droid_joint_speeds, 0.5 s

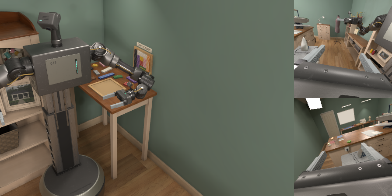R joints -20 60 50 143 -44 -36 -83, 465 -486 469, 100 -5 -7, -5 -100 -3, 110. L joints 48 44 -37 108 -52 36 -126, 471 109 392, -13 -99 -8, -99 14 -10, 110. Torso joints 889. Base. Camera 1540 -498 1224, -65 54 -54, 60 79 7

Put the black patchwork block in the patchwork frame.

[0.01, 0.00, -0.02, 0.00, 0.01, -0.01, 0.00, 0.00, 0.00, 0.00, 0.00, 0.00, 0.00, 0.00, 0.00, 0.00, 0.000, -0.065, 0.001, -0.068]
